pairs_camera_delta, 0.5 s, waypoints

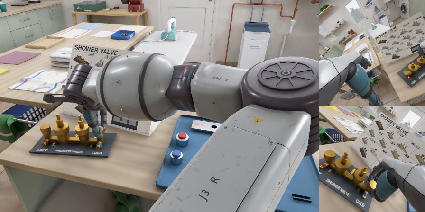R -206 81 800, 0 86 51, 0 -51 86, 20, tips 14 38 152, 35 76 154, 10 80 154. L -561 -127 677, 1 86 51, -22 50 -84, 119, tips 21 14 152, 30 -130 154, 6 -130 154. Camera 547, -1 -86 -51

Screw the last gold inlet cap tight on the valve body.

R: position x=+1 y=-1 z=+0 rotation rx=+0.3 ry=+5.6 rz=+2.5 grip=-16 thumb thumb_x=+14 thumb_y=+34 thumb_z=-13 index index_x=-3 index_y=-14 index_z=-5 middle middle_x=-2 middle_y=-19 middle_z=-8 | L: position x=+1 y=+0 z=+0
